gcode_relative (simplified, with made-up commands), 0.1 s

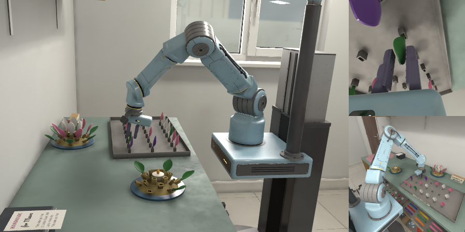R 555 5 61, 16 -4 -99, 97 -17 17, 19. Base. Camera 580 1326 508, -15 -95 -27, -99 14 4

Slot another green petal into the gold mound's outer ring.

G91 G1 X-0.8 Y0.3 Z0.6 A0.1 B0.1 C-0.2 S0.0
